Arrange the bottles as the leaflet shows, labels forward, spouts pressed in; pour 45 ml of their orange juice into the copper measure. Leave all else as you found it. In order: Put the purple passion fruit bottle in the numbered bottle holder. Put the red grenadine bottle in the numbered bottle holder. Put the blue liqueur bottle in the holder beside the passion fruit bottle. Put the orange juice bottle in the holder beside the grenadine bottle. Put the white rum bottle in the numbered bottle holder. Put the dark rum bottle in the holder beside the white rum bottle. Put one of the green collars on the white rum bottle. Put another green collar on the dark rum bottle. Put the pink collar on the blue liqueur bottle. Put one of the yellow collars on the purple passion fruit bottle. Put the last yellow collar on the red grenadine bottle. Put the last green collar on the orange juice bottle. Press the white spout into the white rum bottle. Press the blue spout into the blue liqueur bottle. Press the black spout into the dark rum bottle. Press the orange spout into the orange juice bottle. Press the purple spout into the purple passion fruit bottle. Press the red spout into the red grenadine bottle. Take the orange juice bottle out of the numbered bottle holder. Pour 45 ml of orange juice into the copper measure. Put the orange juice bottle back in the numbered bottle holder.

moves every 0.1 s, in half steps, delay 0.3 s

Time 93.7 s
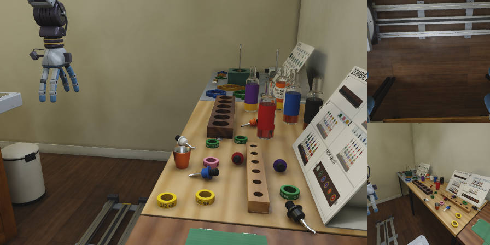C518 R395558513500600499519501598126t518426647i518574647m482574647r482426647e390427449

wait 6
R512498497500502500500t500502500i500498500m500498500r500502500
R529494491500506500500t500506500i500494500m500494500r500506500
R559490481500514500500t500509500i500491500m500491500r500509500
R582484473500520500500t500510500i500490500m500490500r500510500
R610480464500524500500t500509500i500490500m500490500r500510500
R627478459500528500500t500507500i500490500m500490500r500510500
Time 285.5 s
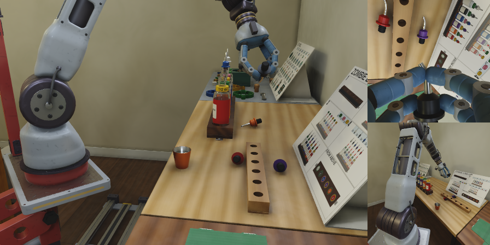C518 R551535475526581448596486525000t518491643i518504641m482517646r482482646e456452468

R450502617453416523500
R450502617449420522500
R451502615442424522500
R451502615436426520500
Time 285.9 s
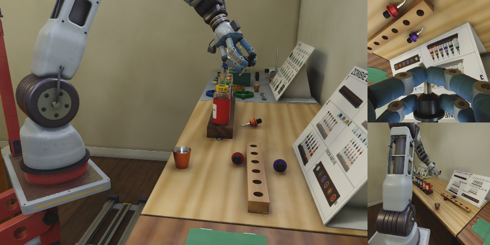C518 R542533498546571446564516575000t518491643i518504641m482517646r482482646e448451476

R452500613433430520500
R455500613429434520500
R463502609426436520500
R469502606425438517500
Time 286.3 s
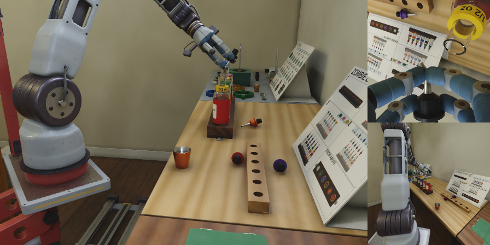C518 R533533522565556448516557580000t518491643i518504641m482517646r482482646e443454487

R479500601422442515500
R485498598420444511500
R495498595420446508500
R501498590418448504500
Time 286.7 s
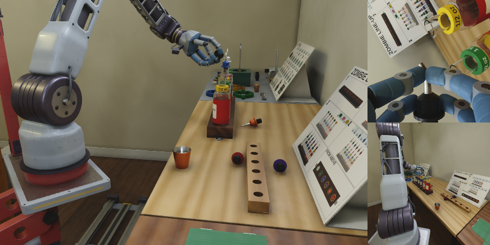C518 R527532543580538454479590539000t518491643i518504641m482517646r482482646e440460500

R511498587414452499500
R518498585412454495500
R524498582411460490500
R525498580410466484500
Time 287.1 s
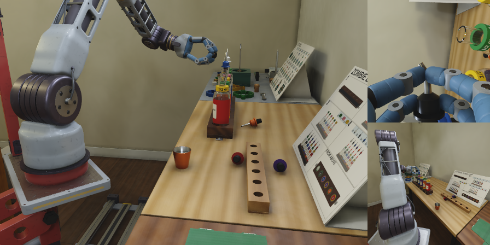C518 R527531562593519469473593474000t518491643i518504641m482517646r482482646e439466510

R528498580408474477500
R529496578407480472500
R532500575410488467500
R535502570419496465500
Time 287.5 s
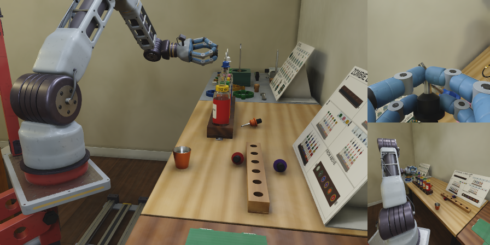C518 R532530580599495487493559420000t518491643i518504641m482517646r482482646e442475519

R545508550443500473500
R550510527467500484500
R537508507488500493500
hold
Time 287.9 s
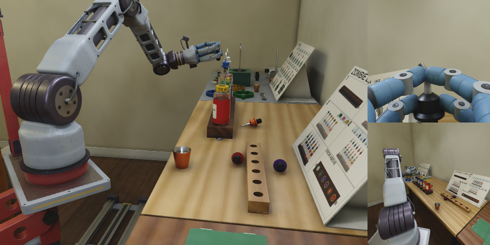C518 R539530594596471501504509400000t518491643i518504641m482517646r482482646e449488527

R503500500
hold
hold
hold
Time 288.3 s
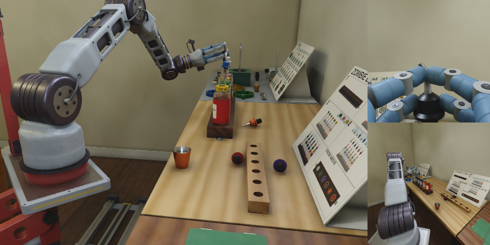C518 R543531595595468502504503400000t518491643i518504641m482517646r482482646e452492528

R506508499
R510516500
R510528500500498500500
R506532499
R501538498
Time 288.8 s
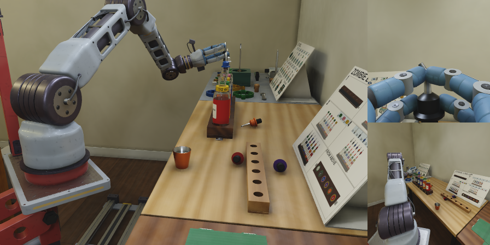C518 R544532595595468502504503400000t518491643i518504641m482517646r482482646e453493528

R500534500
R500528500
R500522500
hold
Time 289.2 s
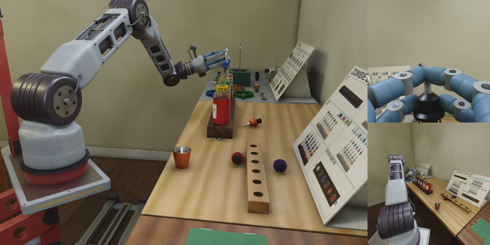C518 R545539595595468503505503400000t518491643i518504641m482517646r482482646e454497530

hold
R500506500
R500498500
R500492500
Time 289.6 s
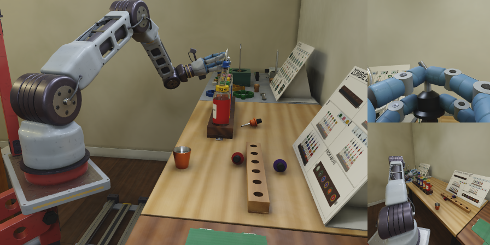C518 R545540595594467503505504400000t518491643i518504641m482517646r482482646e454498530

R500490500
R500490500
hold
hold
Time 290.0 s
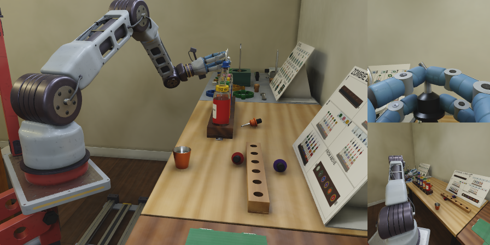C518 R545539595595468503505503400000t518491643i518504641m482517646r482482646e454497530

hold
R500500500
R500504500m500482493r500518493
Rt500498500i500502500m500488495r500512495
R500502500t500489503i500514504m500500499r500501499
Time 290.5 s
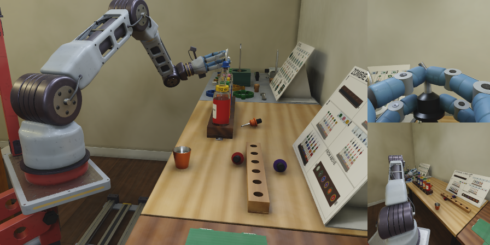C518 R545538595595468503505503400000t518491643i518504641m482517646r482482646e454496530

Rt500484503i500521505m500508500r500493500
Rt500486503i500519505m500510501r500492501
Ri500511502m500509501r500492501
Rm500504501r500496501
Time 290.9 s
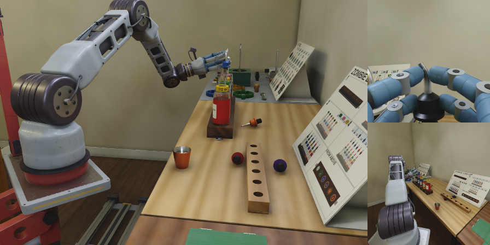C518 R545539595595468503505503400018t518481645i518515644m482520645r482480646e454497530

Ri500502500r500499500
Rm500499500
hold
hold
R471500499502500501500
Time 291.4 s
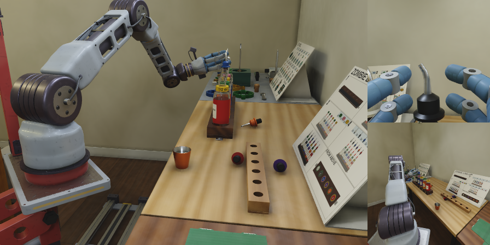C518 R545539595595468503505503400037t518474647i518526647m482527647r482473647e454497530

R444494496505502504500
R440466484520506520500
R462438470539510538500
R482410460556520548500
R497408456563530553500
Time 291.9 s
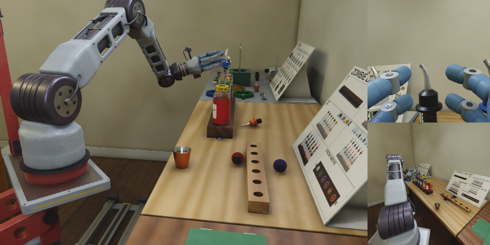C518 R537538594596473500503509400037t518474647i518526647m482526647r482473647e449492529

R509412454566538548500
R517424450565544543500
R530450445563548539500
R542468439563550536500
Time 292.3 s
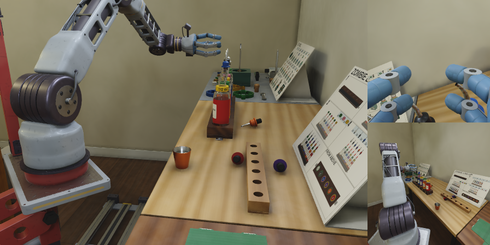C518 R536520584597511479477545414037t518474647i518526647m482526647r482473647e442475518

R557494432562552533500
R565514428562552530500
R573536424560552529500
R575552424560552529500
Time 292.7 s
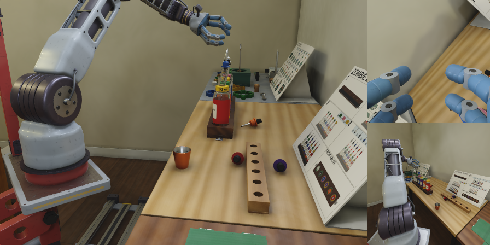C518 R543515572579547461439565454037t518474647i518526647m482526647r482473647e449474514

R570568427559554528500
R558576431557556527500
R543588437553556526500
R531598444551556525500
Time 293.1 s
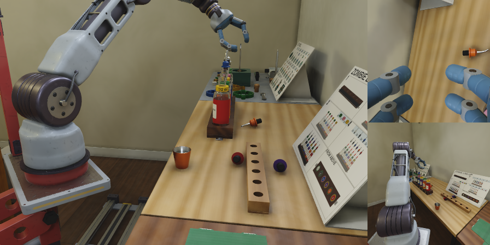C518 R557525557552577464419558508037t518474647i518526647m482526647r482473647e464477507

R518608451548556523500
R509612454548556523500
R502618457544556525500
R499618457541556525500
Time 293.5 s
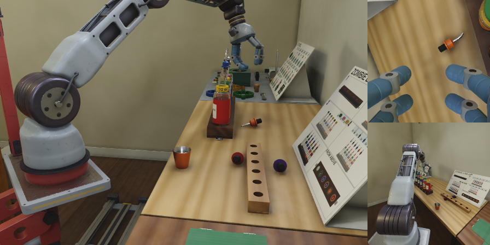C518 R563545546525595479424533557037t518474647i518526647m482526647r482473647e475479498

R500610463536550526500
R499592467530542524500
R499566477520530520500
R499542484513520512500
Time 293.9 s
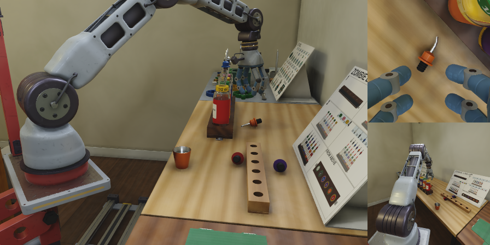C518 R562569539505600502450501586037t518474647i518526647m482526647r482473647e483480490

R500520493
hold
R499500502500500500500
hold
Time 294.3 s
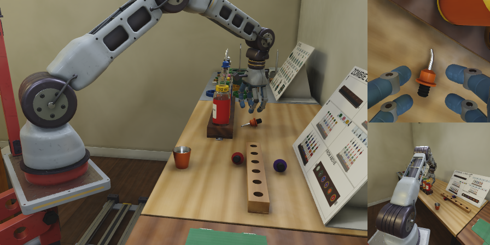C518 R562579535496599512465487593037t518474647i518526647m482526647r482473647e487483486

R500500500
R500512503498502503500
R499534504496504509500
R498552506496506512500
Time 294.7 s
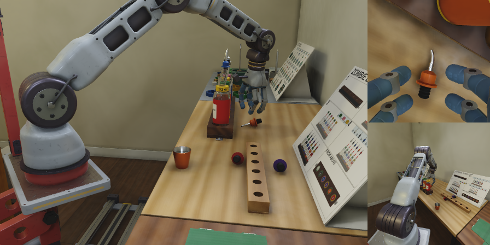C518 R562579535496599512465487593037t518474647i518526647m482526647r482473647e487483486

R496556505499504509500
R496548505499502504500
R496540505
R498526503
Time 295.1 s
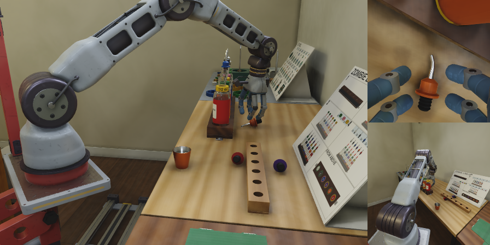C518 R562587536490599510469487594037t518474647i518526647m482526647r482473647e491489488

hold
hold
hold
Rt500504500i500496500m500497500r500504500
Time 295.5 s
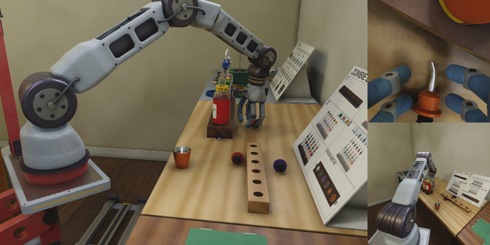C518 R561593537489599510469487594037t518474647i518526647m482526647r482473647e492492489

Rt500507500i500493500m500493500r500507500
Rt500510500i500490500m500490500r500510500
Rt500505500i500495500m500495500r500505500
Rt500504500i500495500m500495500r500505500
Rt500502499i500497499m500496498r500505498
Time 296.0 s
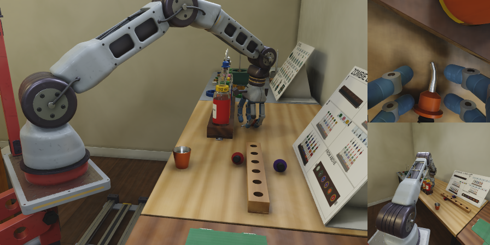C518 R561593537489599510469487594027t518479647i518522647m482522647r482478647e492492489

Rt500506497i500491496m500489496r500511496
Rt500510496i500485494m500482493r500518493
Rt500510496i500485493m500480492r500520492
Ri500490496m500480492
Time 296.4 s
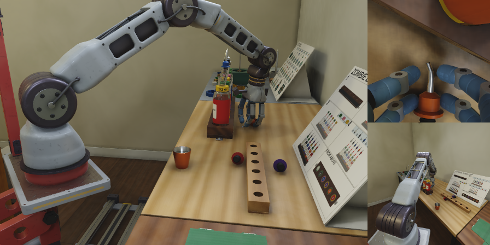C518 R561593537489599510469487594015t518485646i518516646m482519647r482481647e492492489

Rt500501499i500498499m500484494r500515494
Rt500494502i500508503m500495498r500505498
Rt500493503i500509504m500496499r500504499
R500494500t500497501i500504502m500492497r500508497
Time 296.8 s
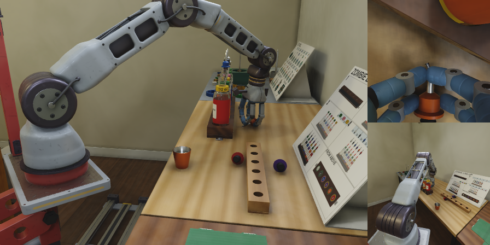C518 R561593537489599510469487594000t518492643i518505642m482518646r482482646e492492489

R502464497498498499500t500506498i500493497m500484494r500516494
R505428496494492495500t500510496i500487494m500480492r500520492
R501396498477470483500t500507497i500490495m500480492
R498384503462450475500
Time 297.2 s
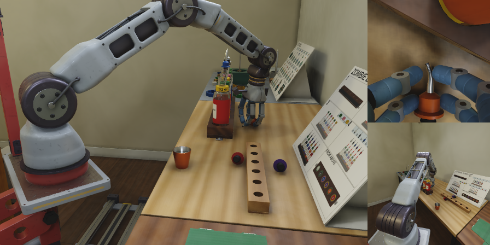C518 R561591537490599510468488594005t518489644i518509644m482519646r482482646e492491489

R492376507447436471500t500497501i500503502m500489497r500510497
R491380509437430474500t500493503i500509504m500496499r500504499
R486386512431428479500t500494502
R483396513427430481500t500501499i500500499m500488496r500511496
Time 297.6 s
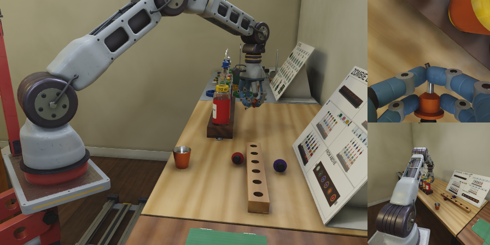C518 R561568536505599486443514581000t518492643i518505642m482519646r482482646e483483493

R473410517426434483500t500508497i500489495m500481493r500519493
R460428521425436485500t500509496i500487494m500480492r500520492
R448452527422438485500i500492497m500480492
R437470528420440484500t500501499i500499499m500484494r500515494
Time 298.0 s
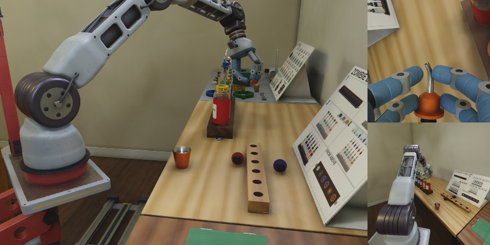C518 R559547537533581452419551530002t518490644i518508643m482519646r482482646e471479503

R430486531419442483500t500494502i500509503m500494498r500505498
R427490526419446483500t500493503i500509504m500495499r500504499
R431492517420448484500t500497502i500505502m500492498r500507498
R436486506423448483500t500505498i500493497m500485494r500515494
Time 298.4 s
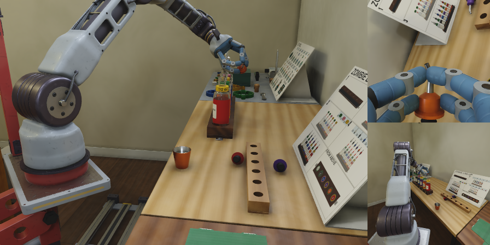C518 R548538542564544438426558465000t518491643i518506642m482519646r482482646e457475510

R443480490423450481500t500510496i500487494m500479492r500520492
R449480482423452476500
R459480475422460471500t500504498m500480492
R470482473429470465500t500497501i500503502m500490496r500510497
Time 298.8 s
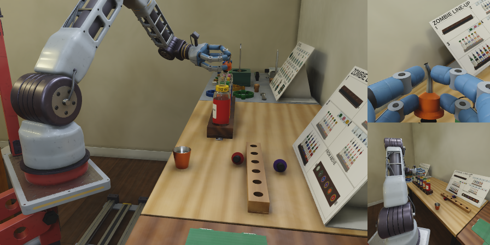C518 R536534544588503453455532417000t518492643i518506642m482518646r482482646e447470511

R499494477448482472500t500493503i500509504m500496499r500504499
R526504482473492483500
R528506488489498492500t500501499i500500499m500488496r500511496
Rt500508496i500489495m500481492r500519493
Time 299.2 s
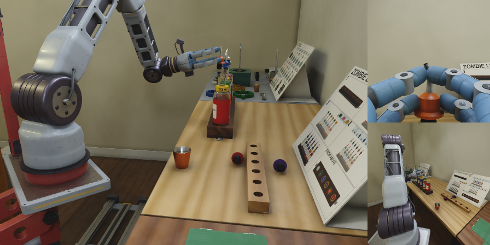C518 R530530540593468481478495402002t518489644i518508643m482519646r482482646e448469509

Rt500509496i500487494m500480492r500520492
Ri500492496
Rt500501500i500499499m500484494r500515494
R500504500503500500500t500494503i500508504m500495499r500505499
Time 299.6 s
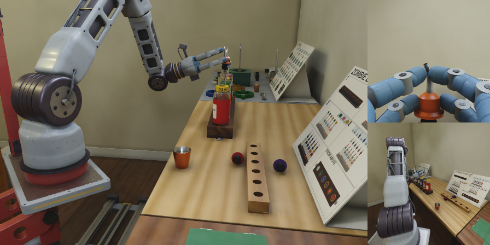C518 R533530539592464484479490403000t518492643i518505642m482518646r482482646e451471509

R497512500507500500500t500493503i500509504m500496499r500504499
R497524500509500501500t500497501i500505502m500492498r500507498
R497532500t500505498i500493497m500484494r500515495
R500536500t500509496i500487494m500480492r500520492
R500534500
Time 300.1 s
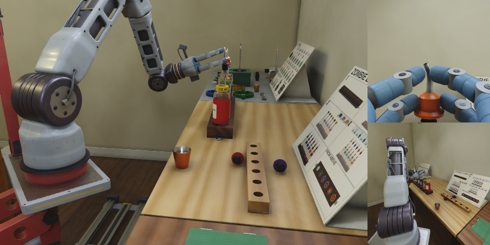C518 R533532539592465483479493402009t518487645i518512645m482519647r482481646e451472511

R500530500i500494497
R500524500t500497501i500504501m500490496r500510496
R500518500t500493503i500509504m500496499r500504499
R503516500
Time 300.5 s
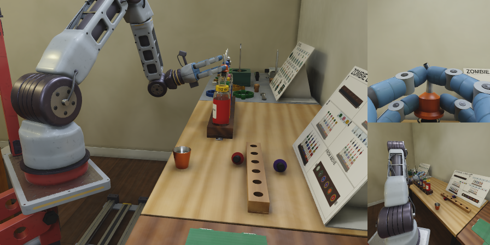C518 R533539539592465482479495402000t518492643i518505642m482518646r482482646e453477514

R503508500t500501500i500499500m500488496r500511496
R501498498t500508496i500489495m500481492r500519492
R500492500t500509496i500487494m500480492r500520492
R500486500i500492496
